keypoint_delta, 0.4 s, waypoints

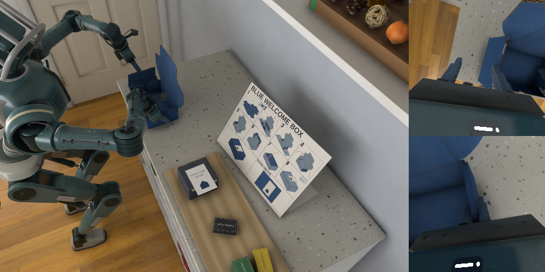R -172 1070 994, 48 85 24, 44 1 -90, 9. L -325 961 1241, 31 94 16, 47 -1 -88, 66. Base. Camera 1093, 0 77 64, 100 0 0

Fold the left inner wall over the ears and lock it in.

R499513498507497498503496506 L533507456508495484513502496 B500500500
